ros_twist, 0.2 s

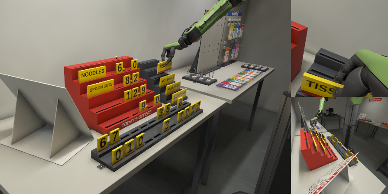R 307 -636 214, 26 -2 -97, 38 -91 13, 3, tips 15 37 124, 24 54 126, 7 56 125, -10 41 57. Base. Camera 990 563 526, -40 -84 -36, -91 41 7

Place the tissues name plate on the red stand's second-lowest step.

twist: {linear: {x: -0.097, y: 0.026, z: 0.002}, angular: {x: -0.05, y: 0.07, z: -0.47}}
gripper: {position: 0.000}
thumb: {thumb_x: 0.000, thumb_y: 0.000, thumb_z: 0.000}
index: {index_x: 0.000, index_y: -0.006, index_z: -0.003}
middle: {middle_x: 0.000, middle_y: 0.000, middle_z: 0.000}
ring: {ring_x: -0.003, ring_y: 0.007, ring_z: -0.005}
cmd_vel: {linear: {x: 0.000, y: 0.000}, angular: {z: 0.00}}
